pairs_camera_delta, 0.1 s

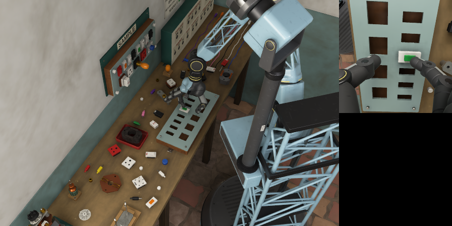R 104 -31 1932, -7 72 69, -89 -36 29, 54, tips 0 -39 175, 30 122 159, 0 38 178, -30 123 159. Camera 2347, 1 -64 -77

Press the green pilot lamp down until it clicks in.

position x=+7 y=+13 z=+9 rotation rx=-0.2 ry=+0.1 rz=-0.1 grip=+1 thumb thumb_x=+0 thumb_y=+0 thumb_z=+0 index index_x=+0 index_y=+2 index_z=-2 middle middle_x=+0 middle_y=+0 middle_z=+0 ring ring_x=+0 ring_y=+2 ring_z=-2
